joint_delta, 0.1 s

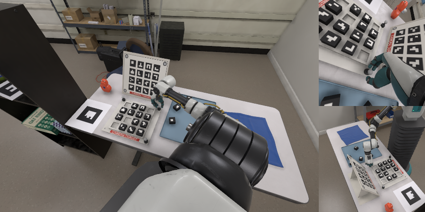R joints 1 45 89 49 -70 -14, 390 -481 50, -27 -6 -96, 94 21 -28, 26, tips 15 26 124, 24 67 125, 6 67 125, -10 40 66, -21 39 60. Torso joints 415. Base. Head -50 51. Camera 42 -64 732, 40 -48 -78, -77 -64 0

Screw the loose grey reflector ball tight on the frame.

R548499450590439203500t500500500i500500500m500500500r500500500l500500500
